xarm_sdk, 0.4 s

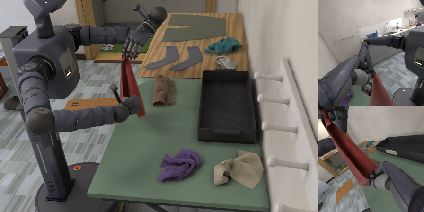R 403 -96 195, -57 68 -47, 76 65 0, 0, tips 14 47 125, 23 53 126, 4 51 125, -12 47 122, -28 49 109. L 419 -40 402, -51 -13 -85, 20 94 -27, 0, tips 14 -50 122, 22 -55 127, 3 -48 125, -13 -47 122, -27 -49 109. Base. Camera 801 -1345 1019, -16 82 -55, 99 15 -6
right.set_servo_cartesian([403.1, -95.5, 194.6, 179.9, -62.3, 130.3])
right.set_gripper_position(0)
right.move_thumb(14.4, 46.6, 124.6)
right.move_index(22.7, 52.6, 126.4)
right.move_middle(3.8, 51.4, 125.4)
right.move_ring(-12.2, 46.8, 122.0)
right.move_little(-27.7, 49.1, 109.5)
left.set_servo_cartesian([418.8, -39.8, 402.1, -162.4, -26.9, 159.9])
left.set_gripper_position(0)
left.move_thumb(13.9, -49.9, 122.2)
left.move_index(22.2, -55.3, 127.0)
left.move_middle(2.9, -48.0, 125.1)
left.move_ring(-12.5, -47.1, 122.0)
left.move_little(-27.5, -49.0, 109.3)
base.move(0.0, 0.0, 0.0)

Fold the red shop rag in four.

right.set_servo_cartesian([410.3, -96.8, 196.5, 179.5, -62.8, 125.6])
right.move_thumb(20.6, 87.1, 101.7)
right.move_index(18.0, 27.7, 114.3)
right.move_middle(4.9, 40.4, 119.6)
right.move_little(-27.6, 49.6, 109.4)
left.set_servo_cartesian([423.7, -29.4, 401.8, -163.1, -26.1, 165.2])
left.move_thumb(19.9, -81.2, 102.6)
left.move_index(18.8, -28.5, 114.2)
left.move_middle(4.9, -38.2, 118.6)
left.move_little(-27.5, -49.3, 109.3)
base.move(-0.1, 0.0, 0.0)
